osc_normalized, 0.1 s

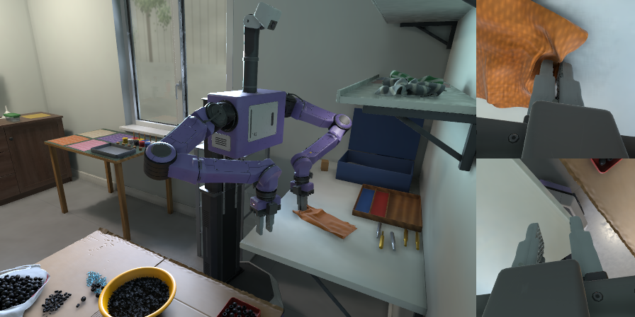R 342 -255 92, 1 0 -100, -32 -95 0, 30. L 296 99 14, 14 -2 -99, -98 11 -14, 8. Base. Camera 842 -967 651, -62 71 -33, 75 67 2

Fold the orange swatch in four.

[0.000, 0.000, 0.000, 0.000, 0.000, 0.000, 0.36, 0.011, 0.001, 0.002, 0.003, -0.019, -0.001, 0.92, 0.000, 0.000, 0.000]
